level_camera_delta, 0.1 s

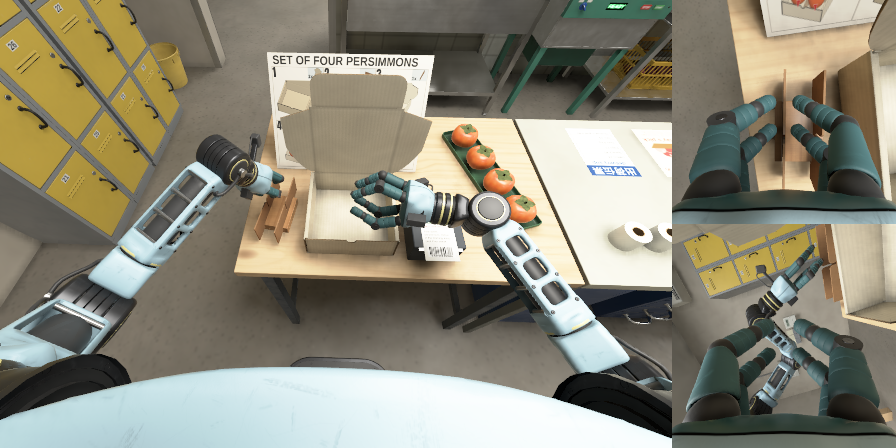R 47 425 312, -97 10 24, 2 95 -31, 19, tips 19 -18 131, 19 18 131, -19 18 131, -19 -18 131. L -175 549 438, 9 89 44, 98 -1 -19, 16, tips 19 16 131, 19 -16 131, -19 -16 131, -19 16 131. Base. Camera 634, 0 86 51, 100 0 0

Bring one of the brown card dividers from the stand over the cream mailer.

R500500500500500500499t500500500i500500500m500500500r500500500 L503520510500500500501t500500500i500500500m500500500r500500500 B500500500
